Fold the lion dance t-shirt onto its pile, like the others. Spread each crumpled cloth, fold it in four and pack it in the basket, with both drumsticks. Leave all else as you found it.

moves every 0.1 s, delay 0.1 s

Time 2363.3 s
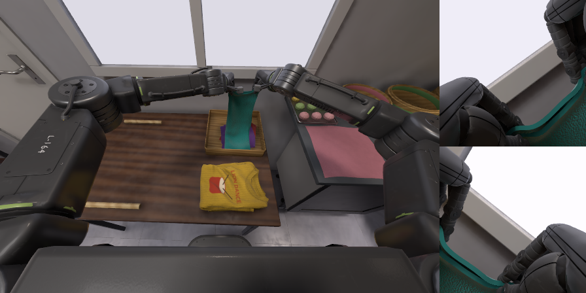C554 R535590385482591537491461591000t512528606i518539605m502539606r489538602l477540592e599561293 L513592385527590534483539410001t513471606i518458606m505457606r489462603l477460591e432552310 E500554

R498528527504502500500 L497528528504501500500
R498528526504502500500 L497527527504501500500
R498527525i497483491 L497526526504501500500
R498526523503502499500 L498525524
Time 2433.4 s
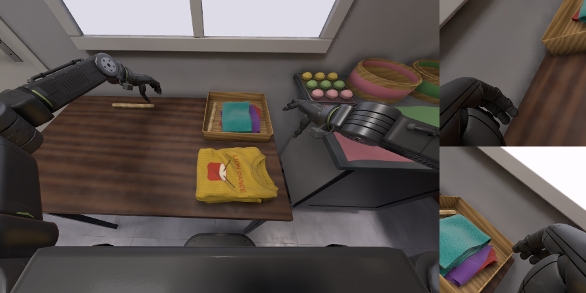C554 R557587335481593531484466593081t512490603i518588605m503589606r489590602l476588586e627554249 L428599387507599510443512419048t513491604i518431605m503430606r489430602l477428592e395553292 E500554

L455507513506477498500
L457508513506478498500
L459508513506479499500
L461509513506482499500
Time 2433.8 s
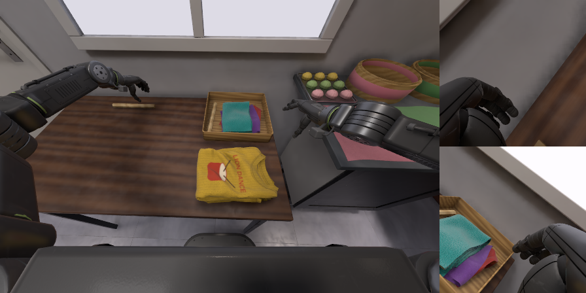C554 R557587335481593531484466593081t512490603i518588605m503589606r489590602l476588586e627554249 L413601392507598518467519407048t513491604i518431605m503430606r489430602l477428592e392554290 E500554

L464510512505484500500e505504504
L467511512504487500500e509506508
L470512512503488500500
L473515512503490500500
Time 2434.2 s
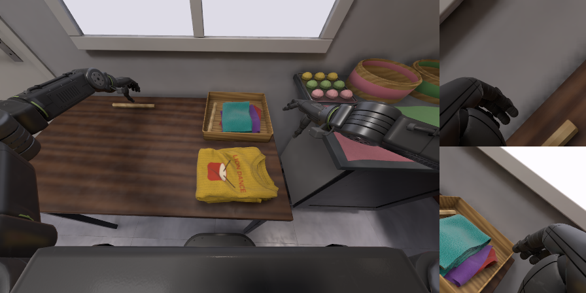C554 R557587335481593531484466593081t512490603i518588605m503589606r489590602l476588586e627554249 L401604396504597524484524404048t513491604i518431605m503430606r489430602l477428592e393555290 E500554

L477519511503492500500
L480522510502494501500
L483522509502496501500
L489516506501497501500
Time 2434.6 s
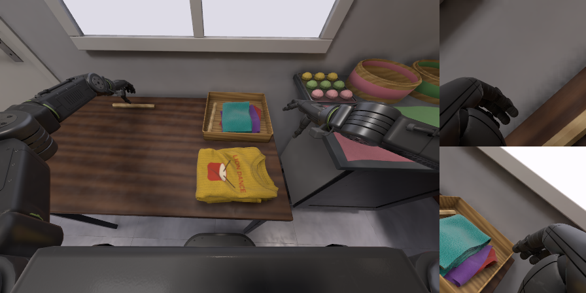C554 R557587335481593531484466593081t512490603i518588605m503589606r489590602l476588586e627555249 L393610400502596527493527404048t513491604i518431605m503430606r489430602l477428592e398560294 E500554

L494509502
hold
hold
hold
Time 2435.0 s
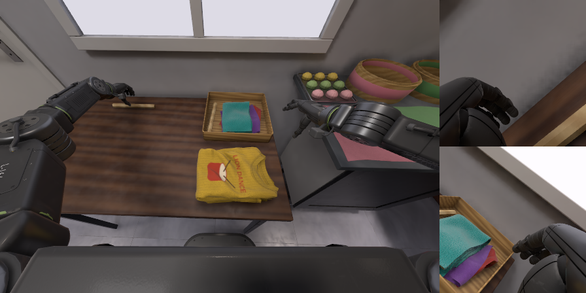C554 R557587335481593531484466593081t512490603i518588605m503589606r489590602l476588586e627554249 L390614402501596527496527404048t513491604i518431605m503430606r489430602l477428592e402564296 E500554

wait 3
L501499498
L502499498
hold
hold
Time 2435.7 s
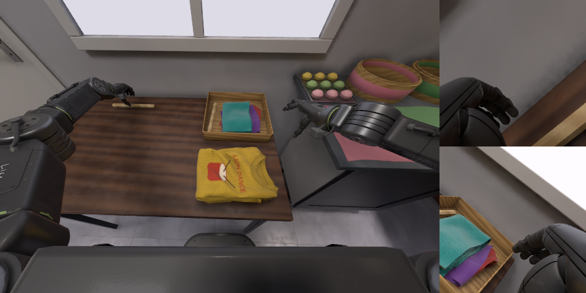C554 R557587335481593531484466593081t512490603i518588605m503589606r489590602l476588586e627554249 L391614402501596527496527404048t513491604i518431605m503430606r489430602l477428592e402564296 E500554

hold
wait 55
L499502500t500495500i500504500m500504500r500504500l500503500
L498506502i500502500m500502500r500505500l500505500
L497511503501501499500t501486498i500507499m500504499
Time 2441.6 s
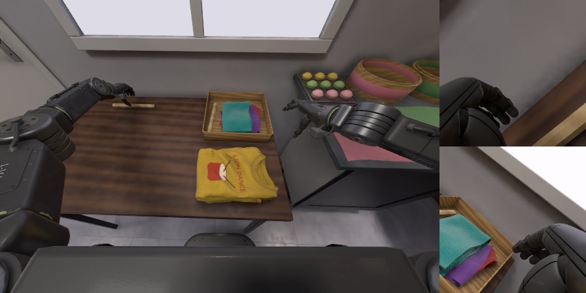C554 R557587335481593531484466593081t512490603i518588605m503589606r489590602l476588586e627555249 L391614402501596527496527404046t513490604i518431605m503431606r489431602l477429592e402564296 E500554

L497514503t500499500i500501500m500501500
L499514500t500491499i500506500m500504499
Lt499504501i500500501m500501500
Lm500501500
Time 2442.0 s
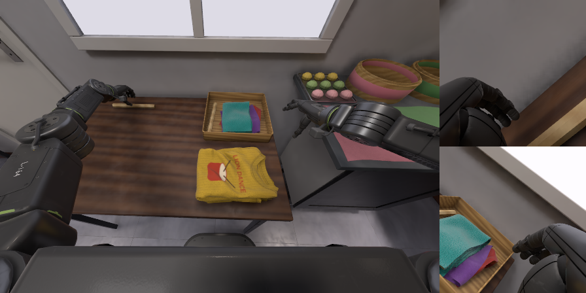C554 R557587335481593531484466593081t512490603i518588605m503589606r489590602l476588586e627554249 L390618404502596528495528404035t513482604i518436605m504434605r489435602l477433592e410567300 E500554

Li500498500
Lt500503500
hold
hold
hold
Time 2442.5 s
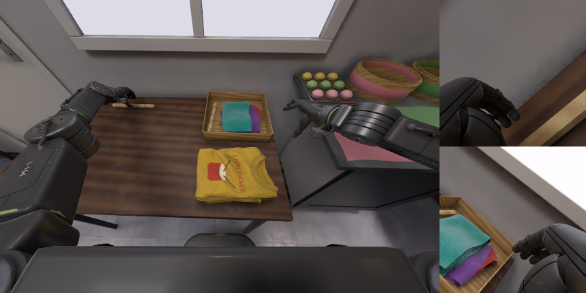C554 R557587335481593531484466593081t512490603i518588605m503589606r489590602l476588586e627554249 L390619404502596528495528404038t512486604i518436605m504435605r489435602l477433592e411568301 E500554

Lt500495500i500504500m500504500r500505500l500503500
Li500505500m500505500l500504500
Lt500495500i500505500m500505500r500505500l500504500
Lt500496500i500505500m500505500r500505500l500504500
Lt500496500i500505500m500505500r500505500l500504500
